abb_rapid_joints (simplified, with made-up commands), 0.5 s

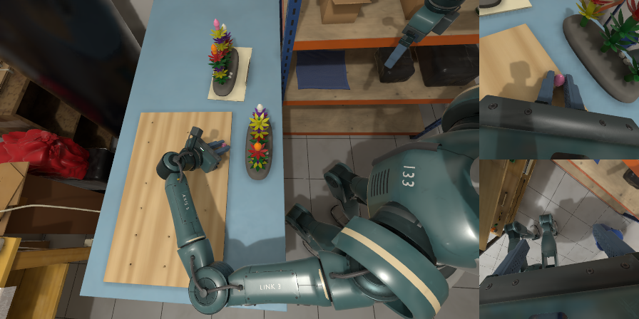R joints -8 121 34 125 -51 91 -133, 307 -282 200, 0 0 -100, 0 -100 0, 110. L joints 70 56 -71 80 -53 73 -75, 516 225 27, 1 -77 -64, -100 -2 1, 18. Torso joints 231. Base. Camera 234 335 681, 30 -17 -94, -68 -73 -9
T_ROB_R: MoveAbsJ [-7.9,121.0,34.5,124.6,-51.0,90.7,-133.3], v10, fine, tool0;
T_ROB_R: g_MoveTo 110.0;
T_ROB_L: MoveAbsJ [69.7,56.5,-71.4,79.8,-53.1,72.6,-75.1], v10, fine, tool0;
T_ROB_L: g_MoveTo 17.9;
Set_torso [230.9];
Set_base [0.0,0.0,0.0];

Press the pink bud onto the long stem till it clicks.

T_ROB_L: MoveAbsJ [72.2,56.9,-70.5,80.7,-53.0,74.6,-72.4], v20, fine, tool0;
T_ROB_L: g_MoveTo 0.3;
Set_base [-0.2,0.1,0.0];
